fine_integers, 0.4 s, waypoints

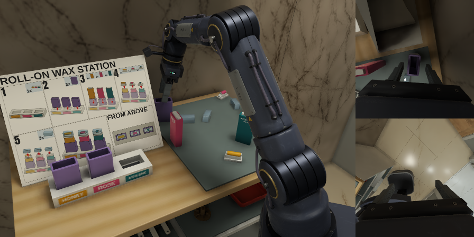R 434 -296 256, 0 0 -100, 0 -100 0, 110. L 386 614 114, -10 19 -98, 89 45 0, 59. Base. Camera -472 318 595, 81 23 -54, 29 -96 3
43411,-29576,25633,31410,-1,-32,11000,38596,61416,11376,-15488,-25166,-1668,5859,0,0,0

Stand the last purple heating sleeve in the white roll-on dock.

43433,-29576,25625,31416,-1,-16,11000,38429,61149,7720,-15601,-25097,-1672,5859,1,9,-4
